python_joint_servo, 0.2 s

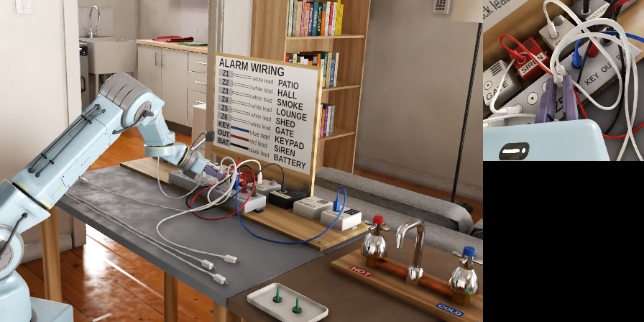R joints 35 47 37 91 -125 71 -82, 693 -265 860, 43 -75 -50, -87 -50 0, 11. Torso joints 356. Base. Camera -759 -726 1344, 93 25 -28, 27 -96 4
arm.servo_j([0.608, 0.817, 0.638, 1.586, -2.189, 1.234, -1.431])
arm.gripper.move(0.011)
torso.move(0.356)
base.move(0.000, 0.000, 0.000)

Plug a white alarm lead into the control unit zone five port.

arm.servo_j([0.585, 0.834, 0.629, 1.545, -2.175, 1.240, -1.456])
arm.gripper.move(0.000)
